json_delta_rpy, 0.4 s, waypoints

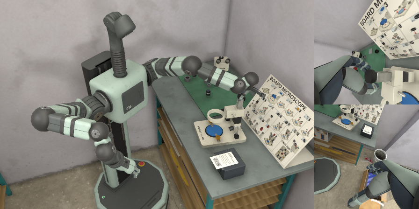R 379 -307 253, -48 5 -88, 71 60 -36, 81, tips 13 -10 103, 18 89 104, 3 90 105, -11 90 102. L 505 403 253, -25 -9 -96, 31 -95 1, 41, tips 12 -12 104, 20 -66 106, 5 -66 106, -8 -34 55. Base. Camera 1007 -756 1209, -53 56 -64, 75 67 -4

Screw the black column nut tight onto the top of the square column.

{"right": {"position": {"x": -1.2, "y": -0.3, "z": 0.4}, "thumb": {"thumb_x": 0.0, "thumb_y": 0.1, "thumb_z": 0.0}, "index": {"index_x": 0.0, "index_y": -0.1, "index_z": 0.0}, "middle": {"middle_x": 0.0, "middle_y": -0.1, "middle_z": 0.0}, "ring": {"ring_x": 0.0, "ring_y": -0.1, "ring_z": 0.0}}, "left": {"position": {"x": -1.2, "y": 0.2, "z": 1.0}, "rotation": {"roll": -0.1, "pitch": 0.1, "yaw": 0.1}, "grip": 0.47, "thumb": {"thumb_x": 0.0, "thumb_y": -2.0, "thumb_z": 0.0}, "index": {"index_x": 0.0, "index_y": 3.0, "index_z": -1.0}, "middle": {"middle_x": 0.0, "middle_y": 3.0, "middle_z": -1.0}, "ring": {"ring_x": 0.0, "ring_y": -0.1, "ring_z": -0.7}}, "base": {"forward": -0.2, "left": 0.1, "turn_left": 0.0}}
